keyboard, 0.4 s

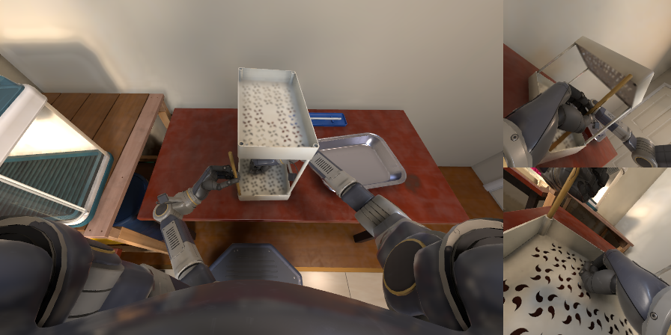R 7 671 384, -37 93 1, -92 -37 11, 0, tips 34 69 97, 21 43 63, 6 40 64, -10 37 59, -22 37 54. L -52 496 262, 99 -13 -7, -5 17 -98, 2, tips 17 -38 124, 22 -57 126, 4 -54 125, -12 -51 121, -28 -53 109. Base. Head 0 59. Camera 1273, 0 86 52, 100 0 0

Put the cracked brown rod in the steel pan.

L> s18 i8 x2
